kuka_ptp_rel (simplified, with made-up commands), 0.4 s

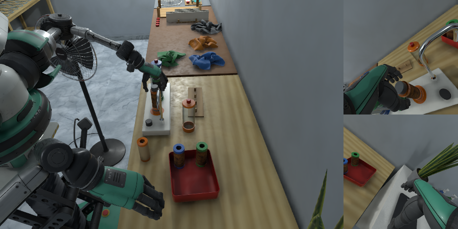R joints 72 80 -55 134 -112 80 -127, 421 -251 304, 0 0 -100, 100 0 0, 96, tips 15 -12 123, 21 106 124, 4 106 125, -13 107 122, -28 104 102. L joints 96 96 -104 126 55 -54 49, 424 377 173, -1 1 -100, -99 -13 1, 59, tips 15 -9 124, 21 -84 126, 4 -84 125, -13 -85 121, -27 -86 110. Torso joints 312. Base. Camera 532 -521 806, -3 75 -66, 100 0 -4

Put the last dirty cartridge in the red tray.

L: PTP_REL {A1 -1.25, A2 -0.28, A3 -0.91, A4 -0.41, A5 -1.82, A6 1.61, A7 1.21}
L: GRIP(46.3)
L: SET_thumb({thumb_x 0.1, thumb_y -4.3, thumb_z 0.0})
L: SET_index({index_x 0.0, index_y 3.5, index_z -0.1})
L: SET_middle({middle_x 0.1, middle_y 1.8, middle_z 0.1})
L: SET_ring({ring_x 0.0, ring_y 2.5, ring_z 0.0})
L: SET_little({little_x 0.1, little_y 2.4, little_z 0.1})
